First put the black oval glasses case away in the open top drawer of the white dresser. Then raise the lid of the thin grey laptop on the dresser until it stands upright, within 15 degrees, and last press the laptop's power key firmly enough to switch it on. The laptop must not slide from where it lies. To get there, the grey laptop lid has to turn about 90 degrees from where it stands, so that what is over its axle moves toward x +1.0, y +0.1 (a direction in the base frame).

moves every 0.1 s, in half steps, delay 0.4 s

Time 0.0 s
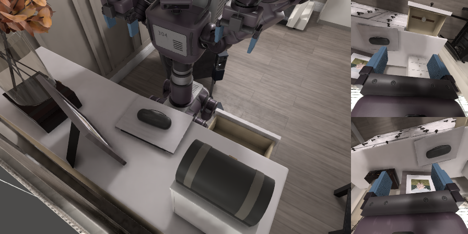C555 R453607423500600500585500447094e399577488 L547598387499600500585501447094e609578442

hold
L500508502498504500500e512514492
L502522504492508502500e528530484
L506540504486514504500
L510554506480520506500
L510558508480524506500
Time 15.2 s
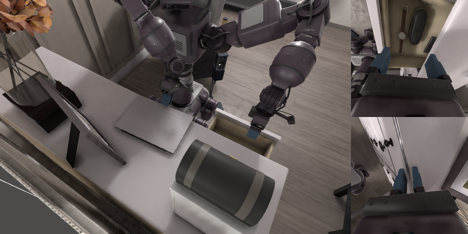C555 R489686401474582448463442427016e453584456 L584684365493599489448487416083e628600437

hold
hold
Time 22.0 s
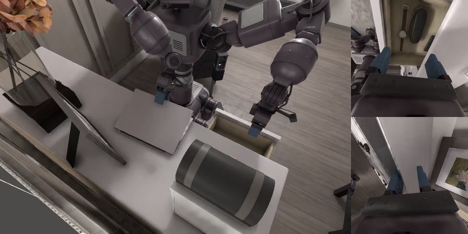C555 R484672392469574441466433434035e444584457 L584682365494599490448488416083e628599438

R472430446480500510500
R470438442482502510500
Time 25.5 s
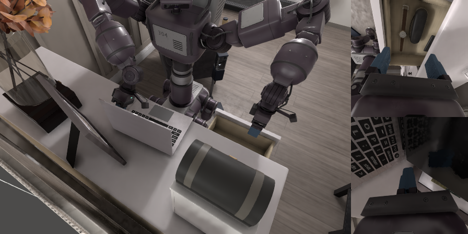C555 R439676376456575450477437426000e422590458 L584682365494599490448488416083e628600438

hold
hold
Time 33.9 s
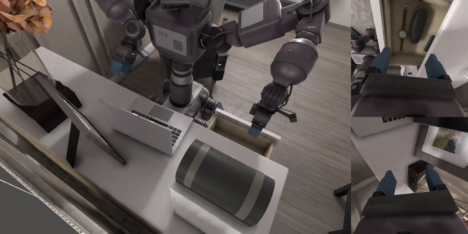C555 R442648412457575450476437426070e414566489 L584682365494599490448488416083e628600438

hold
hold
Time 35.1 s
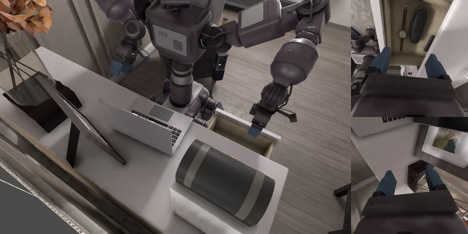C555 R442648412457575450476437426070e414566489 L584682365494599490448488416083e628600438

hold
hold
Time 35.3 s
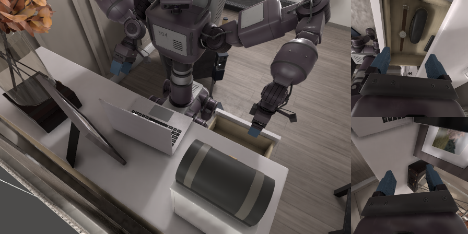C555 R442648412457575450476437426070e414566489 L584682365494599490448488416083e628600438

hold
hold
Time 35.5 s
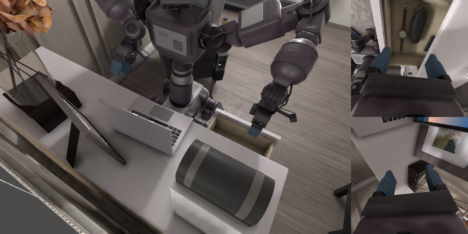C555 R442648412457575450476437426070e414566489 L584682365494599490448488416083e628600438

hold
hold
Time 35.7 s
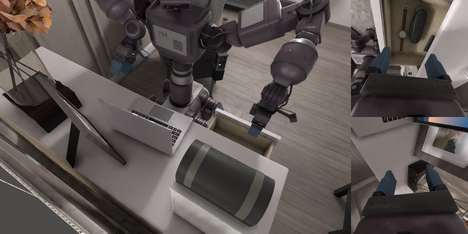C555 R442648412457575450476437426070e414566489 L584682365494599490448488416083e628600438

hold
hold
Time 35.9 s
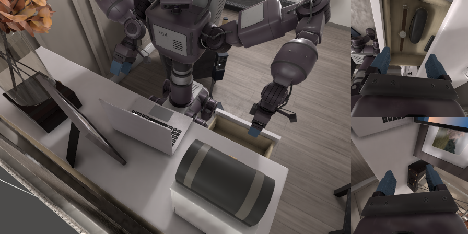C555 R442648412456575450476437426070e414566489 L584682365494599490448488416083e628600438

hold
hold
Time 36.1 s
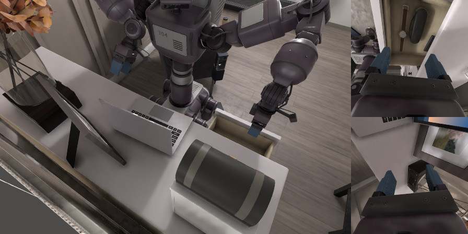C555 R442648412457575450476437426070e414566489 L584682365494599490448488416083e628600438

hold
hold
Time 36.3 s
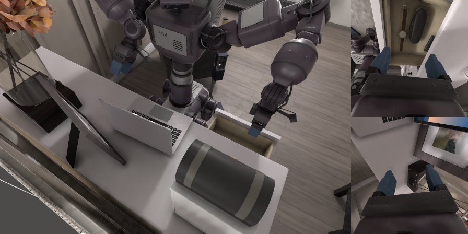C555 R442648412457575450476437426070e414566489 L584682365494599490448488416083e628600438

hold
hold
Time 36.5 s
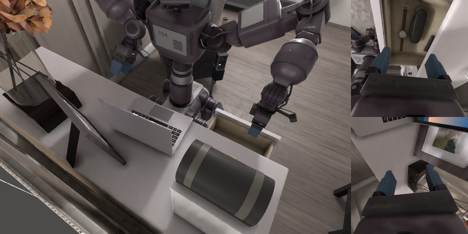C555 R442648412457575450476437426070e414566489 L584682365494599490448488416083e628600438

hold
hold
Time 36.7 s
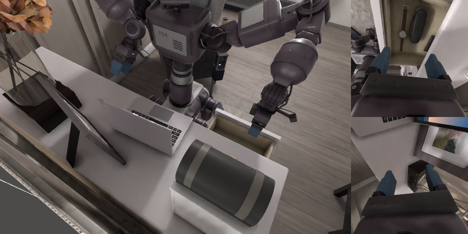C555 R442648412457575450476437426070e414566489 L584682365494599490448488416083e628600438

hold
hold
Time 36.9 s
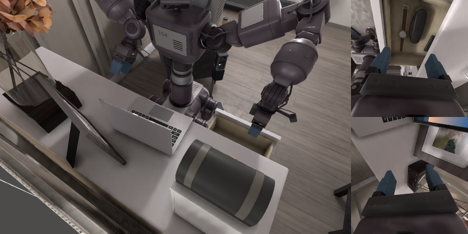C555 R442648412457575450476437426070e414566489 L584682365494599490448488416083e628600438

done
